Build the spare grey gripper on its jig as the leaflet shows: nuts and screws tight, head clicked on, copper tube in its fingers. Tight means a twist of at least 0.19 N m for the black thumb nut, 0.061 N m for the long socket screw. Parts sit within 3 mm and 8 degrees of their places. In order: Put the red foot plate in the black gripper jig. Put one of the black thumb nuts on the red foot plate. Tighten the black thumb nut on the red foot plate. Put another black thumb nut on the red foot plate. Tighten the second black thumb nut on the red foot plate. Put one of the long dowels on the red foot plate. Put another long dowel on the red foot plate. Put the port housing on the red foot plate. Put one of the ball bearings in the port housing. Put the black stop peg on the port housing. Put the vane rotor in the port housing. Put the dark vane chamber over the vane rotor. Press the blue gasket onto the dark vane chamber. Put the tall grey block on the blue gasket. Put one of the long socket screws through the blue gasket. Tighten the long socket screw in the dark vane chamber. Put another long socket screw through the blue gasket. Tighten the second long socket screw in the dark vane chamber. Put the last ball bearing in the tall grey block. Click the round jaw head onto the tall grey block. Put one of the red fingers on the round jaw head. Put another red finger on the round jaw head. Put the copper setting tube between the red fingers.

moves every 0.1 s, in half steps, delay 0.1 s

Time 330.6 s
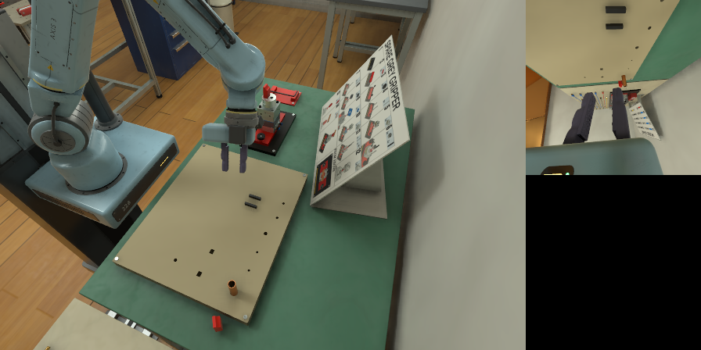C551 R485620349491586450598500481027e429523390

R482516399521550492500
R484518398520550490500
R485516402517548489500
R485514402517548487500
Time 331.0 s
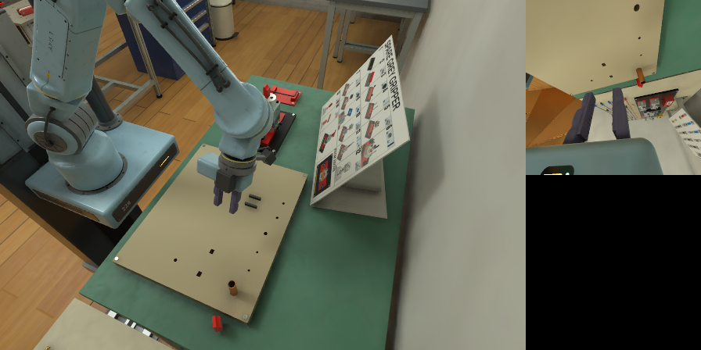C551 R482624327481594471584500446027e435527375

R487514400516548485500
R486514398513548481500
R487516400513550480500
R489522401511550480500
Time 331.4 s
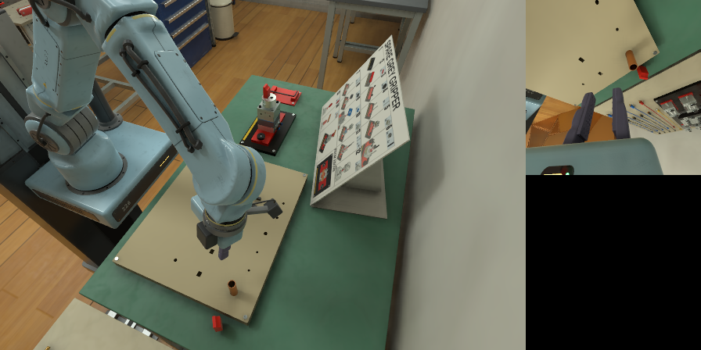C551 R479627305485598489558500419027e438532359

R490528405508548479500
R492544423506538484500
R493558450503524489500
R498556473
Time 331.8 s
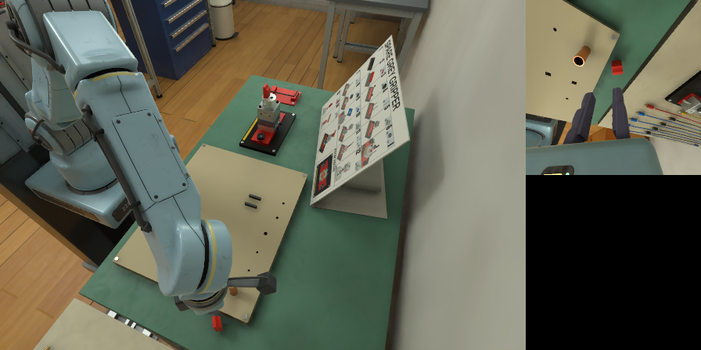C551 R477634285497600500526501404027e439540342

R499538490
R500520500
R500510500500500500500
hold
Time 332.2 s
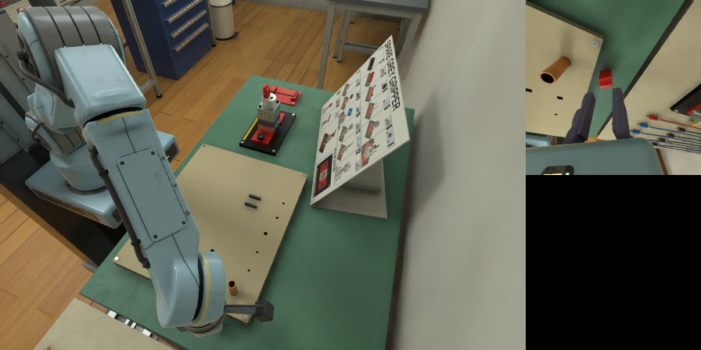C551 R476643281499600500522500402027e441544338

hold
hold
R501518502
R503534503500502500500
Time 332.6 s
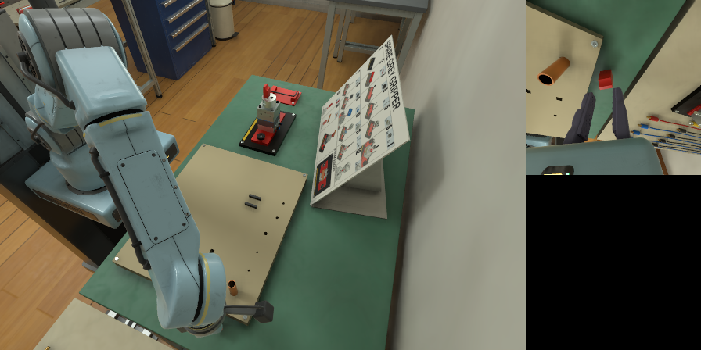C551 R476643281499600500521500402027e441545337

R503536503
R501526502
R499514502
R500504500
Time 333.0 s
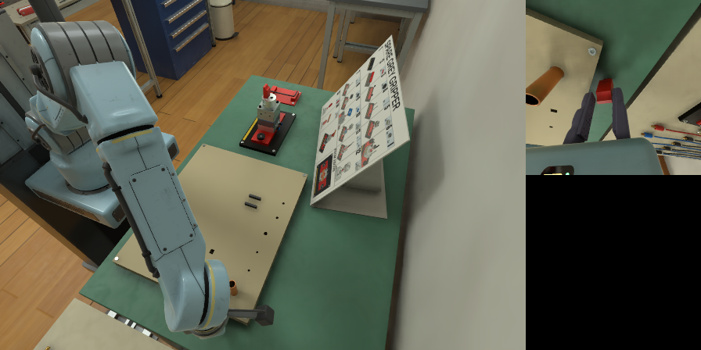C551 R476650282499600501520501402027e443548336

hold
R500500500500500500473
hold
hold
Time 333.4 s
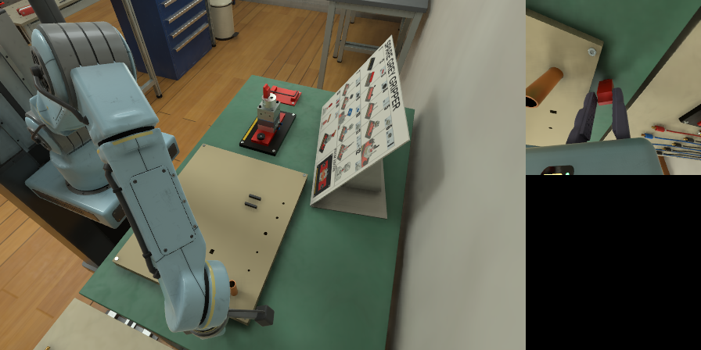C551 R477651282499600501521501402020e443548336

hold
hold
hold
R501470502
R502438506
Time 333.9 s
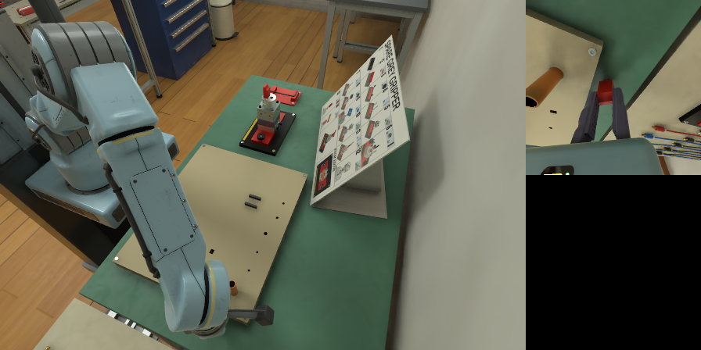C551 R477650282499600500521501402020e443548336

R504420520500496500500
R508422535500488500500
R510436553500474500500e470454538
R512452569501460502500
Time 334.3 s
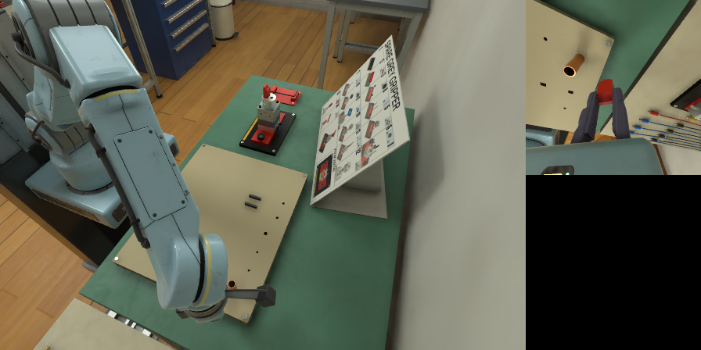C551 R478635286500600500525500403020e439540343

R516468581501454502500
R521476592500454500500
R520480594500454500500
R520480594500454500500
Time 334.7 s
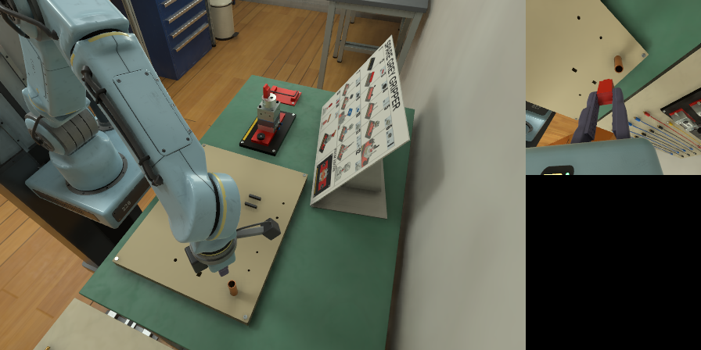C551 R481627303500600500555500416020e433531353

R520480594500454500500
R520480594502454501500
R520478594502454501500
R519478592500454500500
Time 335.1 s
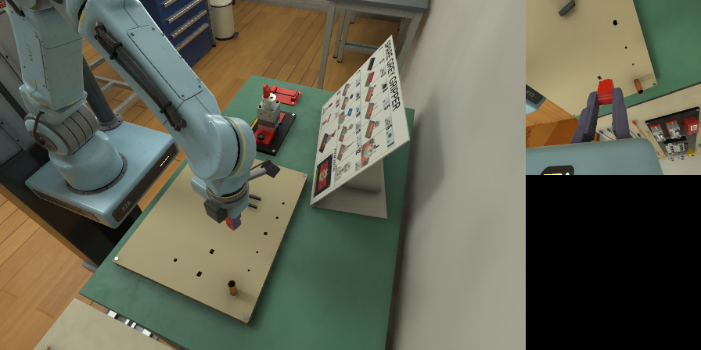C551 R485622324500600500581500441020e429525362

R518478595500452500500
R520480594500454500500
R519480592500454500500
R520478594500454500500
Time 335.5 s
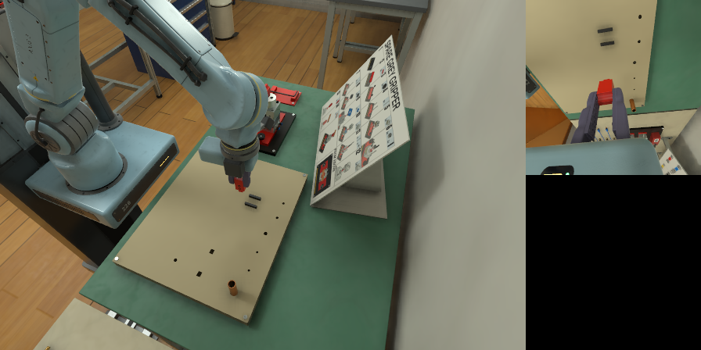C551 R489617345500600500596500473020e425522370

R520478594502454499500
R519480592500454500500
R519480592500454500500
R520478596500454500500
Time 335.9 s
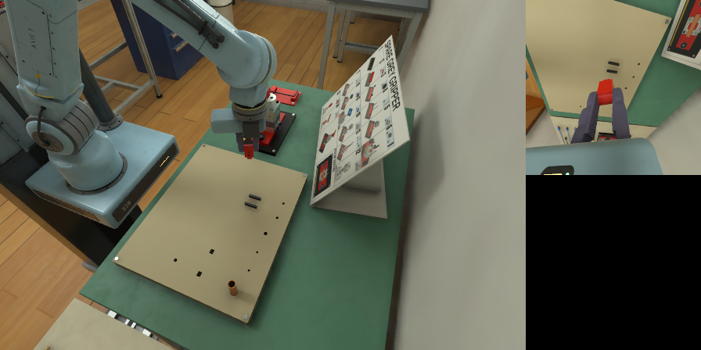C551 R493612366500600500600500509020e423520376

R520478596502454499500
R519480592500454500500
R520480594500452500500
R520480594500454500500
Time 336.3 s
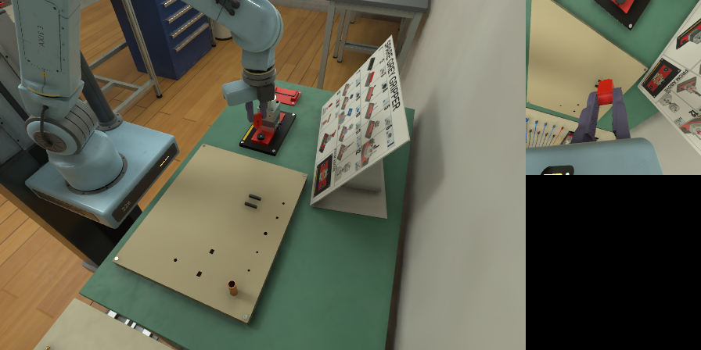C551 R497608387500600500590500543020e424520382

R519480592500456500500e520510517
R520480594500454500500
R519480592502454499500
R517482593502454499500
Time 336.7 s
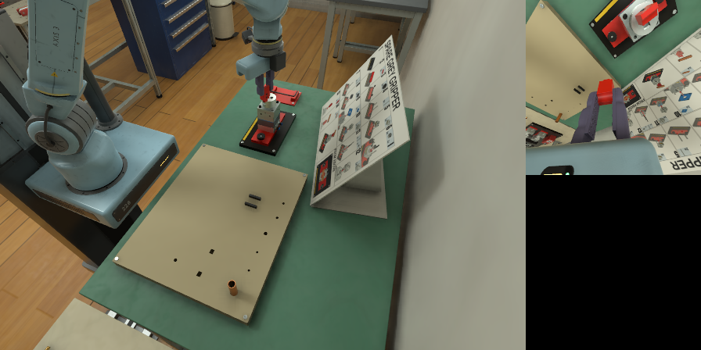C551 R502603407500600500570500572020e428522386

R516498581500456500500
R514520562500462500500
R509546543500478500500
R506564525500492500500
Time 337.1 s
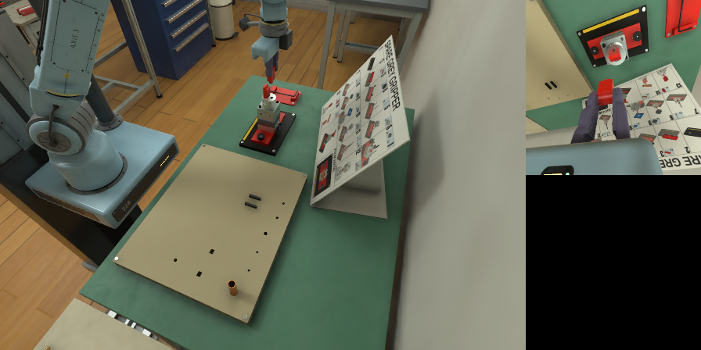C551 R505603425500600501542499591020e434527392

R503558511
R501540504
R498520501
R499508498
